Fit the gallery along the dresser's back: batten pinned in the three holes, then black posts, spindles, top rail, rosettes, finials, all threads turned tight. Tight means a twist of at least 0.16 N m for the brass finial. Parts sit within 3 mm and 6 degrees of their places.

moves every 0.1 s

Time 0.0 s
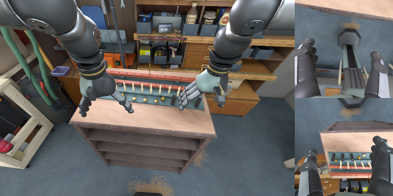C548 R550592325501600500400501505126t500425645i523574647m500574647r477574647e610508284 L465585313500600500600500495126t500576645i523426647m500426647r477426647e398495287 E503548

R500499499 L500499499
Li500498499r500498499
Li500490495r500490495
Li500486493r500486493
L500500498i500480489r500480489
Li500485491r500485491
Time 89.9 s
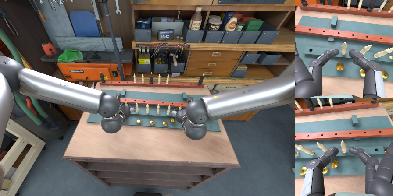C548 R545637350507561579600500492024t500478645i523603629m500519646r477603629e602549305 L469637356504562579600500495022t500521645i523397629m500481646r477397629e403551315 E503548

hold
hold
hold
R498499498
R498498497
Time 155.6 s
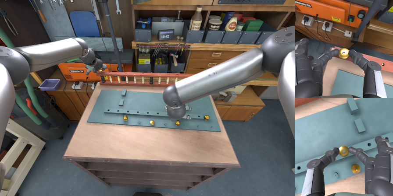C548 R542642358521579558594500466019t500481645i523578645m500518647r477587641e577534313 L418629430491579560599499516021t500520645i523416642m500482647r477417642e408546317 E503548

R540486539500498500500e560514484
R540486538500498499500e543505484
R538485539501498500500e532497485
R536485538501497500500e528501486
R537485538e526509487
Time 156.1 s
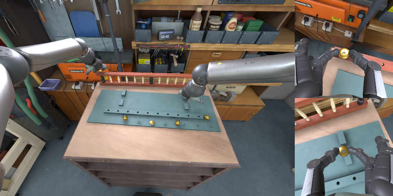C548 R562635380519579558595500470019t500481645i523578645m500518647r477587641e600537304 L418628430491579560599499516021t500520645i523416642m500482647r477417642e408546317 E503548

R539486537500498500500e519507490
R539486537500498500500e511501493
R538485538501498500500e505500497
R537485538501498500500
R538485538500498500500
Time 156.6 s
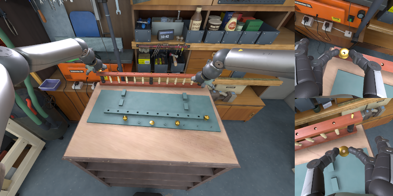C548 R583628401516579559596500473019t500481645i523578645m500518647r477587641e607538300 L417629430491579560599499516021t500520645i523416642m500482647r477417642e408546317 E503548

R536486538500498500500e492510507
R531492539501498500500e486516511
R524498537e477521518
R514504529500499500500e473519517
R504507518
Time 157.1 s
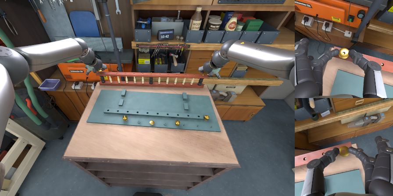C548 R596627420514580559597500476019t500481645i523578645m500518647r477587641e599545305 L417629430491579560599500516021t500520645i523416642m500482647r477417642e407546316 E503548

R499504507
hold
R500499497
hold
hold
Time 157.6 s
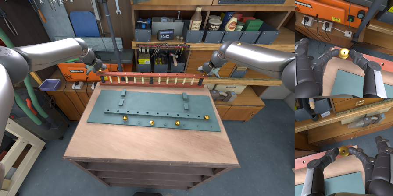C548 R596628422514579559597500476019t500481645i523578645m500518647r477587641e597546307 L417628430491579560599499516021t500520645i523416642m500482647r477417642e407546317 E503548

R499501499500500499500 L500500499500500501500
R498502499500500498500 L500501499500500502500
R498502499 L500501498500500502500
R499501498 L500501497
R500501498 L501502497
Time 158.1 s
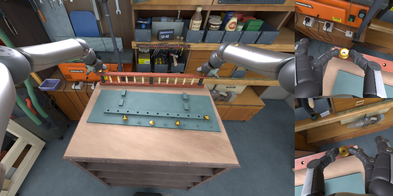C548 R596629422516579559597499476019t500481645i523578645m500518647r477587641e595547308 L417629430489579560599502516021t500520645i523416642m500482647r477417642e408546317 E503548

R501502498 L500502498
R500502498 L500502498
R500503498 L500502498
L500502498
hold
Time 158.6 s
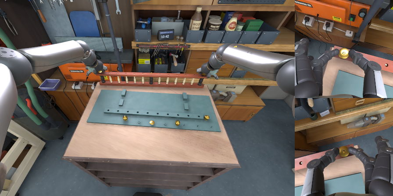C548 R596631422516579559597499476019t500481645i523578645m500518647r477587641e595548308 L417631430489579560599502516021t500520645i523416642m500482647r477417642e409547317 E503548

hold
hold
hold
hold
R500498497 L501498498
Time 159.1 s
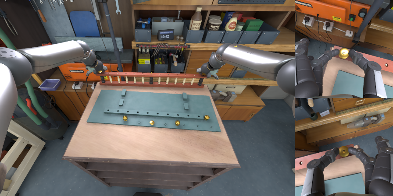C548 R596631422516579559597499476019t500480645i523578645m500518647r477587641e595548308 L417631430489579560599502516021t500520645i523416642m500482647r477417642e409547317 E503548

hold
hold
hold
Rt500508498m500486495 Lt500497499m500506498
Rt500503499m500495498 Lt500499500m500502500
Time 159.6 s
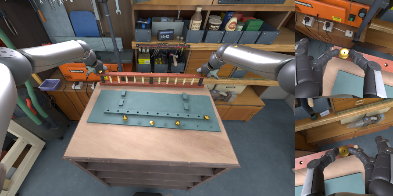C548 R596630422516579559597499476020t500480645i523578645m500518647r477587641e595548308 L418631430489579560599502516021t500520645i523416642m500482647r477417642e409547317 E503548

Rt500499500m500501500 L500498498t500501500m500499500
hold
Rt500499500 Lt500501500m500499500
Rm500501500 Lt500501500
Rt500497500m500503500 Lt500503500m500497500
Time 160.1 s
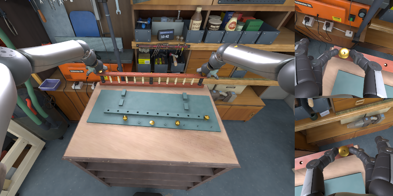C548 R596630422516579559597499476024t500478645i523578645m500520647r477587641e595548308 L418631430489579560599502516025t500522645i523416642m500480647r477417642e409547317 E503548

Rt500493499i500508496m500507499r500505497 Lt500507500i500494496m500494500r500494496
Rt500491500i500514492m500508500r500508494 Lt500507500i500488492m500493500r500488493
Rt500494500i500519488m500506500r500511492 Li500487491r500486491
Ri500515490m500503500r500511492 Li500490493r500489492
Ri500511492r500508493 Li500493495r500493494
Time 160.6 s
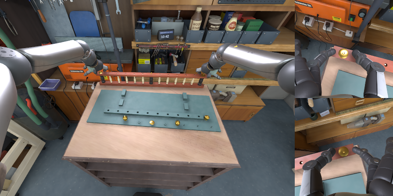C548 R596630422516579559597499476039t500471645i523597634m500528647r477599633e595548308 L418631430489579560599502516039t500529645i523402633m500473647r477402633e409547317 E503548

Ri500506495 Li500495496r500495496
Ri500504497r500504496 Li500496497
Rr500504496 L500498497
R500498497r500504496 L501491493
R500497497 L502482488
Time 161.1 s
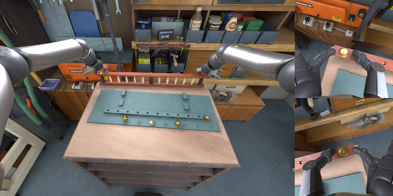C548 R596630421516579559597499476040t500471645i523602629m500528647r477598633e596548307 L418628428489579560599502516039t500529645i523397629m500472647r477398630e407546316 E503548

R500496496 L503469484
R499496496 L505462481500501500500
R499496496r500504496 L517474473500502500500r500500499
R499496496 L529493465500504500500
R500495496 L535506461501505500500r500499499
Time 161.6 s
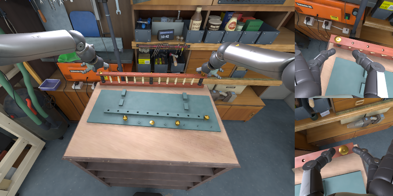C548 R595628421516579559597499476040t500471645i523602629m500528647r477598633e597546307 L427617414492579561599502511039t500529645i523397629m500472647r477401632e398535310 E503548

R500494495 L536510460501505499500
R499494495r500504496 L536511460501504499500r500497498
R499493495 L536511460501504500500r500497497
R499492494 L537511460502505500500r500498498e502500501
R499492494 L536511461502505499500e505499503
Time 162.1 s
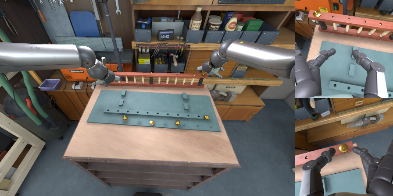C548 R595625419516579559597499476040t500471645i523602629m500528647r477597634e599544306 L447623393498576564600501503039t500529645i523397629m500472647r477398629e394535308 E503548

R499491494r500504496 L537511459501505499500e507502505
R499490495 L536512460501505500500e510504507
R499489495 L536512460501505500500
R499490495 L536511460501505500500
R499491496r500504497 L537511460501505500500
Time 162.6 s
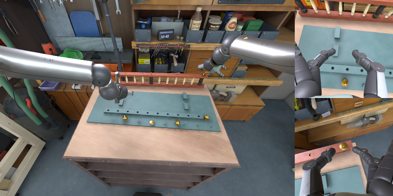C548 R595620417516579559597499476040t500471645i523602629m500528647r477597634e601540304 L467630372504575566600500493039t500529645i523397629m500472647r477397629e399536311 E503548

R499491497 L537511460501505499500
R500492497 L537511460501505499500
R500492497r500504496 L537512458502505500500
R499493498 L537511459502505500500e544508516
R500494498r500504497 L536511460501505500500e548509514
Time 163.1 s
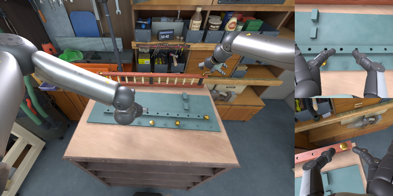C548 R594617416516579559597499476040t500471645i523602629m500528647r477599632e602539304 L486636351511573568599500484039t500529645i523397629m500472647r477397629e418540320 E503548

R499494498r500503498 L536511460501505500500e553513512
R499494497r500503497 L536513461502504499500e563510508
L530520471501503499500e556507503
R499497498r500502498 L523526484501503500500e539514501
R498497499 L513524496e515519501
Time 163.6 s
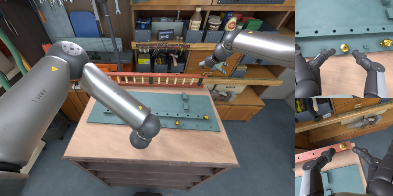C548 R594615416516579559597499476040t500471645i523602629m500528647r477600631e601537304 L502647337516571568597500477039t500529645i523397629m500472647r477397629e446546323 E503548

R497497499 L504518503e495520502
L499509503e490512500
L498503500
L499499498
hold
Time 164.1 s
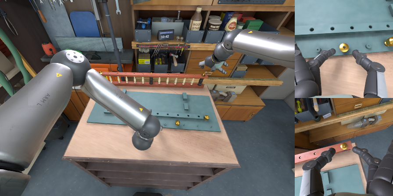C548 R594615416516579559597499476040t500471645i523602629m500528647r477601631e602537303 L503651338516571568597500477039t500529645i523397629m500472647r477397629e446552323 E503548

hold
hold
R497499499 L498500499
hold
hold
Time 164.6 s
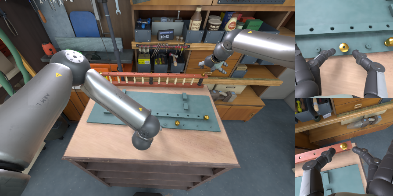C548 R594615416516579559597499476040t500471645i523602629m500528647r477601631e602537303 L503651338516571568597500477039t500529645i523397629m500472647r477397629e446552323 E503548

hold
R499498498
hold
L499502501
L500506506
L502509509
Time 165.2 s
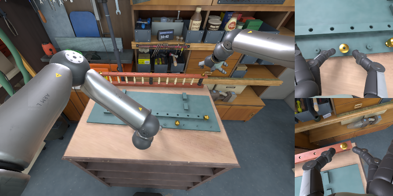C548 R594615416516579559597499476040t500471645i523602629m500528647r477601631e601537303 L503652340516571568597500477039t500529645i523397629m500472647r477397629e445553323 E503548

L502510509
R499499499 L501507506
hold
hold
L499500498
hold
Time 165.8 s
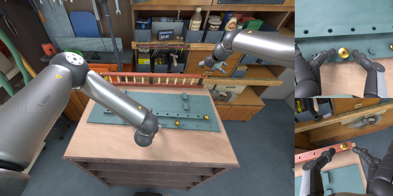C548 R594615416516579559597499476040t500471645i523602629m500528647r477601631e601537303 L504656343516571568597500477039t500529645i523397629m500472647r477397629e444554323 E503548

Lt500496500m500505500
Lt500495500m500506500
Lt500495500m500506500
Lt500494500m500506500
Lt500494500m500506500
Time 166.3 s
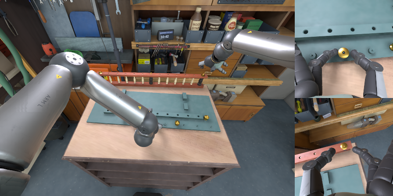C548 R594615416516579559597499476040t500471645i523602629m500528647r477601631e601537303 L504656343516571568597500477027t500525645i523397629m500480647r477397629e444554323 E503548

Lt500494500m500506500
Lt500494500m500506500
Lt500498499m500503499
Lt500495498i500501501m500509496r500503502
Lt500491496i500504504m500515493r500506505
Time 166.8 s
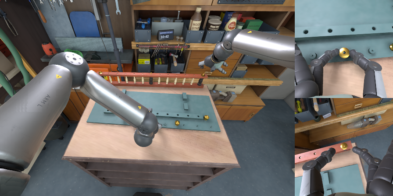C548 R594615416516579559597499476040t500471645i523602629m500528647r477601631e601537303 L504656343516571568597500477021t500522645i523398630m500483647r477398629e444554323 E503548

Lt500488496i500508506m500518493r500506505
Li500507506m500516494r500506505
Li500506505r500506505
Li500507505r500506505
Lr500506505
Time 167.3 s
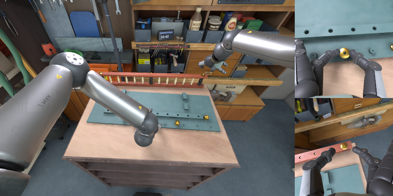C548 R594615416516579559597499476040t500471645i523602629m500528647r477601631e601537304 L504656343516571568597501477020t500522645i523409638m500484646r477400632e444554324 E503548

hold
Li500504503r500506505
Li500505503
Li500503502r500506505
Li500500499
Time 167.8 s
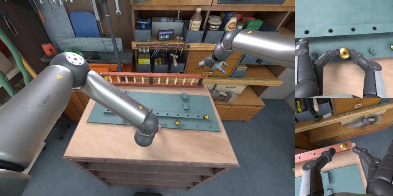C548 R594615416516579559597499476040t500471645i523602629m500528647r477601631e601537304 L504656343515571568597501477020t500521645i523415642m500484646r477401632e445554324 E503548

L500496500i500501500r500507505
L500488504500499498500r500509506
L500482516500498499500i500505502r500507505
L499480532500496499500t500490497i500505502m500513495r500507504
L499479544500495499500t500494498i500505502m500508497r500507504
